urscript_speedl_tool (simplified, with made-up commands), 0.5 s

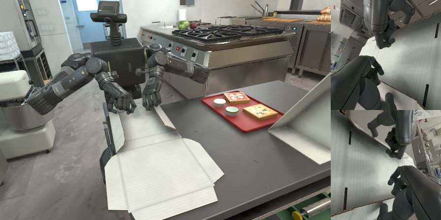R -205 400 754, -8 94 -34, 95 -2 -30, 28, tips 14 17 106, 16 77 108, 6 44 75, -10 40 66, -21 39 60. L -71 404 797, 19 95 -23, 42 13 90, 28, tips 17 -17 107, 16 -77 108, 6 -43 74, -10 -40 66, -21 -39 60. Base. Camera 1279, -3 46 89, 100 6 0

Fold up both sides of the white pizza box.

right: speedl(in_tool([0.014, 0.016, 0.009, -0.11, 0.13, 0.26]), a=5)
right: rq_move(188)
right: set_thumb([0.008, 0.000, 0.001])
right: set_index([0.000, 0.000, 0.000])
right: set_middle([0.000, 0.000, 0.000])
right: set_ring([0.000, 0.000, 0.000])
right: set_little([0.000, 0.000, 0.000])
left: speedl(in_tool([0.001, 0.001, -0.003, 0.00, 0.00, 0.00]), a=5)
left: rq_move(177)
left: set_thumb([-0.005, 0.000, 0.001])
left: set_index([0.000, 0.000, 0.000])
left: set_middle([0.000, 0.000, 0.000])
left: set_ring([0.000, 0.000, 0.000])
left: set_little([0.000, 0.000, 0.000])
set_base([0.000, 0.000, -0.002])
